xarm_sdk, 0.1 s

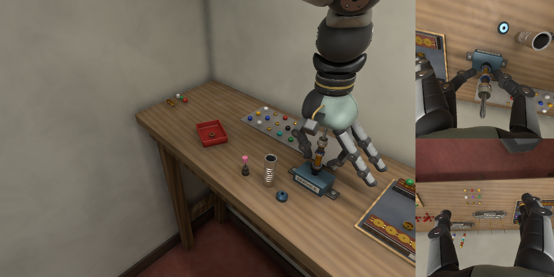R 476 -467 256, 0 0 -100, 0 100 0, 126, tips 0 -75 145, 23 74 147, 0 74 147, -23 74 147. L 629 30 79, -2 -6 -100, -7 100 -6, 31, tips 0 25 145, 23 -99 133, 0 -23 147, -23 -100 132. Base. Camera 220 -122 442, 50 61 -61, 74 -67 -7
right.set_servo_cartesian([476.3, -467.3, 256.0, 179.9, -0.1, 180.0])
right.set_gripper_position(850)
right.move_thumb(0.0, -75.3, 145.1)
right.move_index(23.0, 73.6, 146.7)
right.move_middle(0.0, 73.6, 146.7)
right.move_ring(-23.0, 73.6, 146.7)
left.set_servo_cartesian([629.2, 30.0, 79.1, -176.8, -1.2, -176.1])
left.set_gripper_position(208)
left.move_thumb(0.0, 25.1, 144.9)
left.move_index(23.0, -98.6, 132.7)
left.move_middle(0.0, -23.4, 146.9)
left.move_ring(-23.0, -99.6, 131.9)
base.move(0.0, 0.0, 0.0)

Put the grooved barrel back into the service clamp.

right.set_servo_cartesian([476.2, -467.3, 256.0, 179.9, -0.1, 180.0])
left.set_servo_cartesian([629.4, 30.4, 84.1, -176.8, -1.2, -176.1])
left.set_gripper_position(244)
left.move_thumb(0.0, 28.1, 144.9)
left.move_index(23.0, -101.9, 129.3)
left.move_middle(0.0, -26.4, 146.9)
left.move_ring(-23.0, -103.5, 128.1)
base.move(-0.1, 0.0, 0.0)
